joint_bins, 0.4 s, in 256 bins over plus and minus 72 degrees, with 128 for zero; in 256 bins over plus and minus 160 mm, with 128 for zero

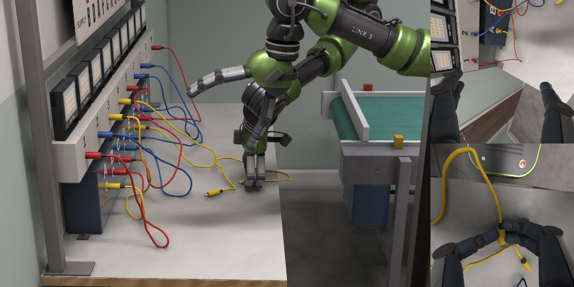R joints -49 -2 79 -32 -98 -50, 343 -13 0, 7 6 -100, -20 98 4, 4, tips 0 -13 126, 12 8 129, -12 9 130. L joints 6 -25 140 0 -109 0, 389 252 260, 71 7 -70, -70 -7 -71, 126, tips 0 75 145, 12 -74 147, -12 -74 147. Torso joints 732. Base. Camera 336 1355 645, 6 -93 -37, -100 -6 -2

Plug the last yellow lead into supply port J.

140 117 147 125 125 117 0 128 128 128 128 128 128 128 128 128 128 128 128 128 128 128 255 128 128 128 128 128 128 128 128 128 128 128 128 128
